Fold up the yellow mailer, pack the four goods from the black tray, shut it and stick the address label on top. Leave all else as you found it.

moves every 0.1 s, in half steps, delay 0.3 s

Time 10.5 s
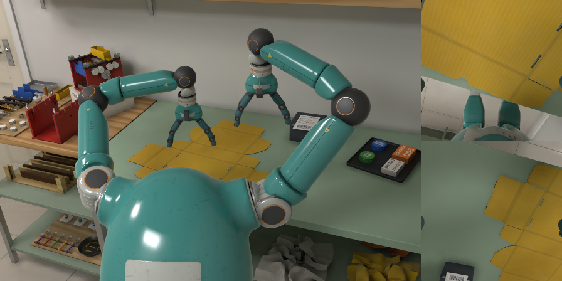C530 R528665563500600500401500512126t500425646i512574647m488574647e577634514 L471703605500600500599500489126t500575645i512426647m488426647e398656597

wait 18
Rt500501500i500499500m500499500 Lt500499500i500501500m500501500
R503504508t500509500i500491500m500491500 L503504508t500491500i500509500m500509500
R508508513t500512500i500488500m500488500 L508508513t500488500i500512500m500512500
Rt500511500i500489500m500489500 Lt500489500i500511500m500511500
Rt500508499i500490499m500490499 Lt500491500i500511500m500511500
Rt500507500i500489500m500489500 Lt500493500i500511500m500511500
Rt500506500i500489500m500489500 Lt500494500i500511500m500511500
Rt500506500i500488500m500488500 Lt500494500i500511500m500511500
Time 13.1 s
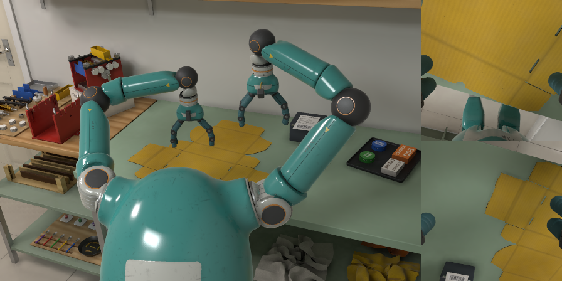C530 R529666565500600500401500512105t500438646i512560647m488560647e577634514 L472704606500600500599500489105t500562646i512440647m488440647e399656598

Rt500507500i500489497m500489497 Lt500494499i500511497m500511497 B500501499
Rt500507500i500489493m500489493 Lt500493499i500511493m500511493 B499504496
Rt500508500i500488487m500488487 Lt500492500i500512488m500512488 B498509491
Rt500509497i500489486m500489486 Lt500491498i500511486m500511486 B496515485
Rt500509494i500496493m500496493 Lt500491494i500504493m500504493 B495520481
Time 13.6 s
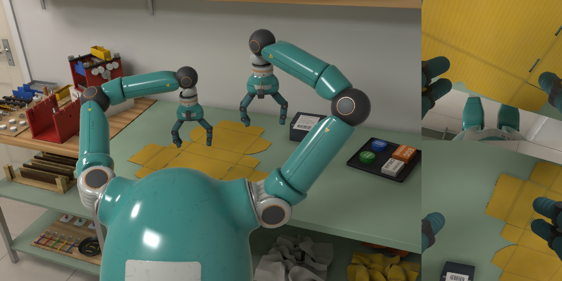C530 R529666565500600500401500513077t500448646i512542644m488542644e576634514 L472704606500600500599500488077t500552645i512457644m488457644e399656598

Rt500509490i500497495m500497495 Lt500491491i500504495m500504495 B494524477
Rt500510488 Lt500490488 B494527473
Rt500511493i500498499m500498499 Lt500490492i500502499m500502499 B493530469
Rt500512499i500493497m500493497 Lt500488498i500507497m500507497 B492533467
Rt500498501i500500499m500500499 Lt500501500i500500499m500500499 B492535465
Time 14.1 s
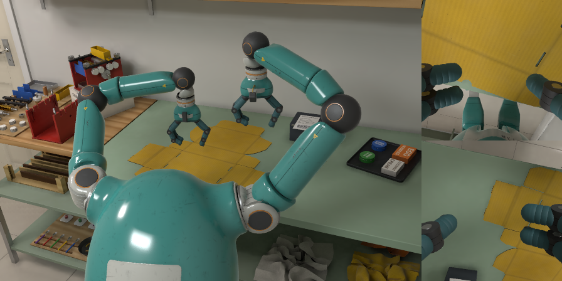C530 R523666558500600500402500520052t500462637i512531631m488531631e566634504 L469704604500600500598500481052t500538637i512468632m488468632e395656601

Rt500499496 Lt500500497i500500499m500500499 B492537464
Rt500503497i500497500m500497500 Lt500504498i500497501m500497501 B492538463
Rt500500496i500502501m500502501 Lt500500497 B492537462
B492537463
Lt500500498 B492536465
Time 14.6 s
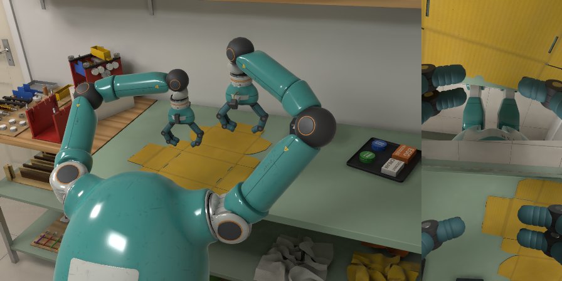C530 R511666549500600500406500533044t500469631i512529630m488529630e547634489 L464704601500600500595500468045t500532631i512470630m488470630e391656608

Lt500500499 B492534467
R500500502 B493531469
B494528471
B494524475
B495520480
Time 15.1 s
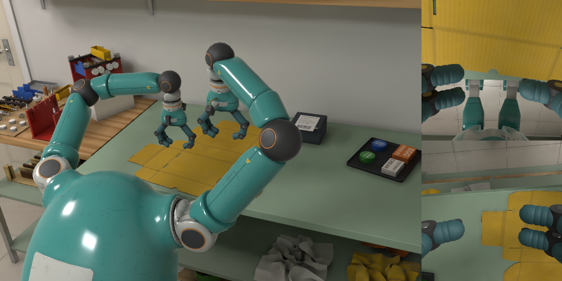C530 R498666541500600500411500545046t500468630i512531630m488531630e527634477 L459704599500600500590500456046t500532630i512469631m488469631e387656616

B496515485
B497511489
B498506494
hold
hold
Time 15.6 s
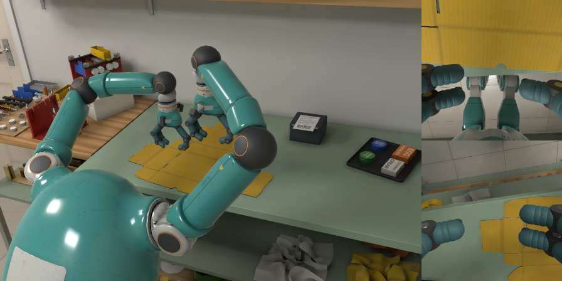C530 R491666538501600500414500551046t500468630i512531630m488531630e515634472 L456704598500600500586500450046t500532630i512469631m488469631e385656620

hold
hold
hold
hold
R504500499
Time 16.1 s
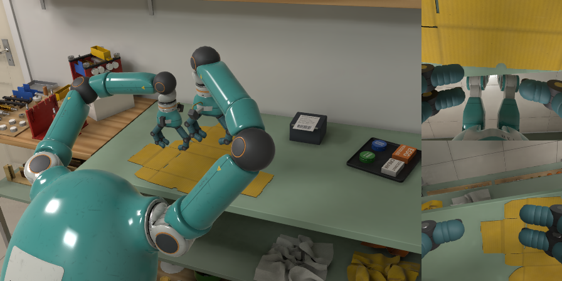C530 R491666537500600500414500552046t500468630i512531630m488531630e514634471 L456704598500600500586500450046t500532630i512469631m488469631e385656620

R508500499502500500500
R514500498504500499500e504506489
R522502497506500501500e503508483
R528502496506498501500e507510479
R534504495506498501500e511514478
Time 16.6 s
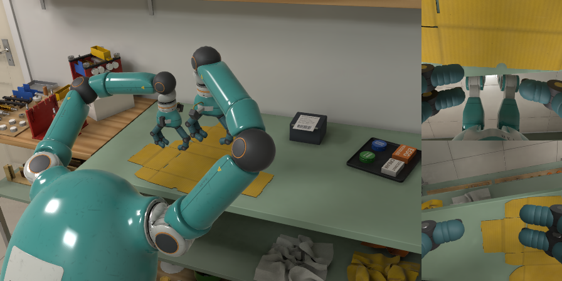C530 R493666537501600501414500552046t500468630i512531630m488531630e515635470 L456704598500600500586500450046t500532630i512469631m488469631e385656620

R538506494508498501500e512518476
R541508494510496500500e514522474
R547508493510496500500e516524471
R549512492510494500500e518528473
R552518494510492500500e522532474
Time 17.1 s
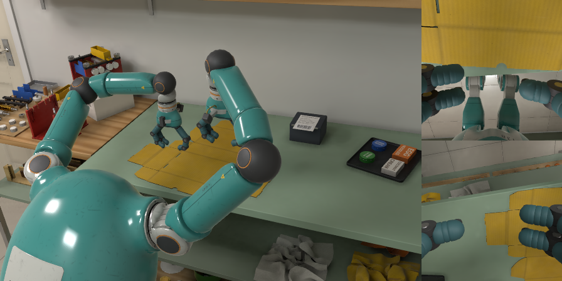C530 R502667536499600509413495549046t500468630i512531630m488531630e518639464 L456704598500600500586500450046t500532630i512469631m488469631e385656620

R552524496510490502500e525536476
R552528498510488502500e525538478
R551532500510486500500e526542484
R547536505510484500500e529544489
R542540512508480501500e530544495
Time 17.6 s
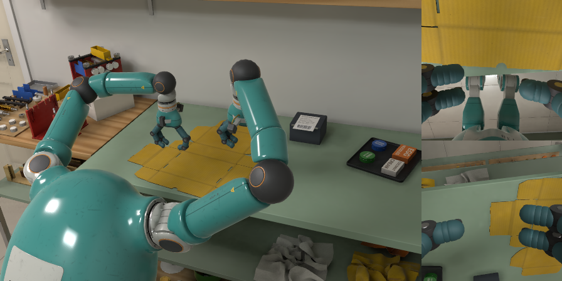C530 R516672535496598519410489541046t500468630i512531630m488531630e524649457 L456704598500600500586500450046t500532630i512469631m488469631e385656620

R537544517508476501500e531544503
R530550524508474499500e530544510
R523550529506472497500e531542517
R515552534505468495500e530540526
R508550539505466495500
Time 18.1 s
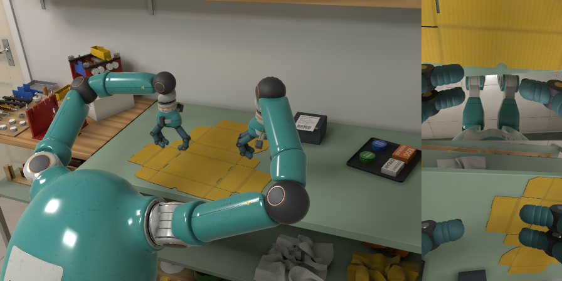C530 R526684538491596526403485521046t500468630i512531630m488531630e532661457 L456704598500600500586500450046t500532630i512469631m488469631e385656620

R501548544503464493500
R495546545503462491500e525528543
R489544548502462490500e519514542
R483538547502460488500e515506544
R479538546502460486500e514506548
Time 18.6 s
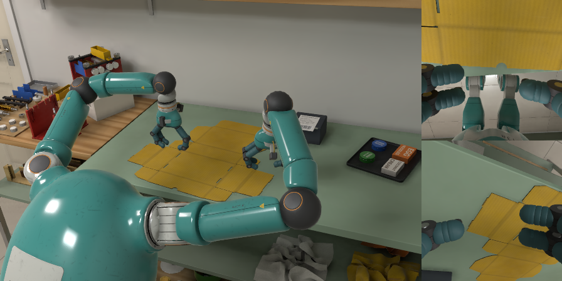C530 R528697549487596525401490488046t500468630i512531630m488531630e540671466 L456704598500600500586500450046t500532630i512469631m488469631e385656620

R477534544501460484500e509500547
R476530542500462484500e507496547
R478524538500462484500e503490548
R479522534499464482500e501486542
R478518530499466482500e498484541
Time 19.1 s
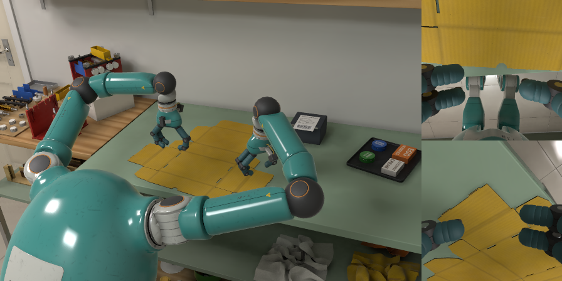C530 R523707561492597522412503453046t500468630i512531630m488531630e544671479 L456704598500600500586500450046t500532630i512469631m488469631e385656620

R480516527497470482500e498482537
R483514523498472484500e495480531
R487510518498476484500e494482527
R488508516498478486500e494484525
R492506513498480488500e495486519
